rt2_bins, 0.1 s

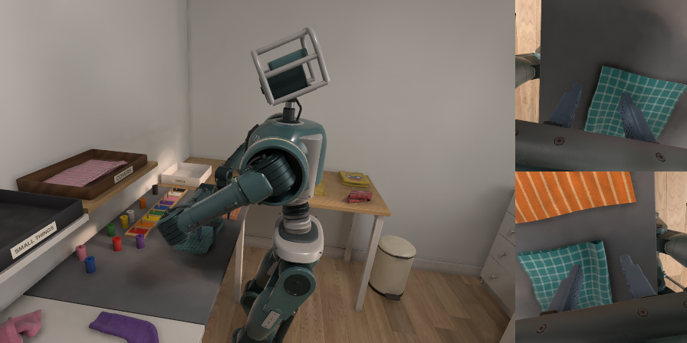R 292 -240 58, 1 1 -100, -100 0 -1, 50. L 304 -41 58, 0 0 -100, 100 0 0, 50. Base. Camera 19 927 732, 10 -93 -35, -99 -13 6

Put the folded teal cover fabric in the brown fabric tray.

0 128 128 126 128 128 128 138 128 128 126 128 128 128 140 128 128 128
